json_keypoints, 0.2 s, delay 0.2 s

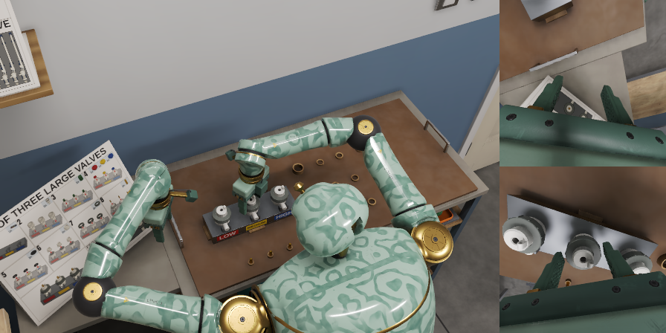R 493 50 95, 0 1 -100, 51 -86 -1, 63. L 477 308 147, 0 0 -100, -83 55 0, 62. Base. Camera -317 419 1348, 58 -26 -78, -40 -91 1
{"right": {"points": [493.2, 48.9, 215.2, 471.8, 85.8, 95.6, 514.0, 14.3, 94.8]}, "left": {"points": [477.5, 307.8, 267.1, 443.2, 330.5, 147.1, 511.8, 284.9, 147.1]}, "base": [0.0, 0.0, 0.000]}

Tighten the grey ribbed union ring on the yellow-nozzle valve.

{"right": {"points": [492.4, 49.5, 215.8, 481.2, 69.8, 95.8, 504.5, 30.6, 95.7]}, "left": {"points": [477.6, 307.6, 267.1, 443.3, 330.3, 147.1, 511.9, 284.7, 147.1]}, "base": [-0.1, 0.1, 0.000]}
